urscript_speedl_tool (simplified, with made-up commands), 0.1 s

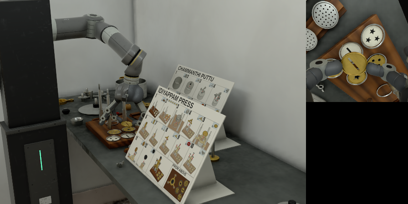R -125 571 1624, -16 99 4, -96 -16 23, 40, tips 0 -37 159, 30 94 177, 0 26 160, -30 95 176. Base. Camera 1437, -1 29 96, 100 3 0

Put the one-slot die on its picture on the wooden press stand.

speedl(in_tool([0.003, -0.006, 0.029, 0.00, 0.00, 0.00]), a=5)
rq_move(212)
set_thumb([0.000, 0.000, 0.000])
set_index([0.000, 0.000, 0.000])
set_middle([0.000, 0.000, 0.000])
set_ring([0.000, 0.000, 0.000])
set_base([0.000, 0.000, 0.00])
